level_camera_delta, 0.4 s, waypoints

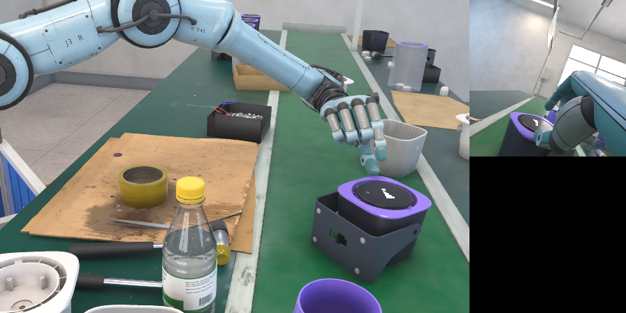R 258 313 742, 22 63 -74, -9 -75 -66, 25, tips 18 26 148, 18 85 149, 7 52 88, -12 48 79, -25 46 71. Camera 448, 2 40 92, 100 -5 0

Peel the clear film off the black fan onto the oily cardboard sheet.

R501495490500500500501t500500501i500500500m500500500r500500501l501500500
